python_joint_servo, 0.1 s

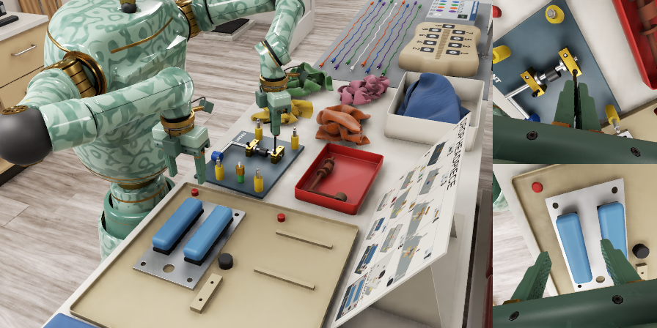R joints 123 59 -106 137 -112 100 -45, 372 -223 141, 0 1 -100, 100 0 0, 64. L joints 117 22 -106 106 -106 91 -83, 461 62 117, 0 1 -100, 68 -73 -1, 4. Torso joints 240. Base. Camera 881 -895 737, -39 72 -57, 90 44 -6
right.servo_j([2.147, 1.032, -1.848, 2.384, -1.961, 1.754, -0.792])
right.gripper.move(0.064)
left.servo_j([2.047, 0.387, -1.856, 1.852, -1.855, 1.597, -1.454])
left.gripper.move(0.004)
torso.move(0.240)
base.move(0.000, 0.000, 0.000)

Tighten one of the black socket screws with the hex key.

left.servo_j([2.018, 0.392, -1.823, 1.851, -1.895, 1.640, -0.942])
left.gripper.move(0.000)
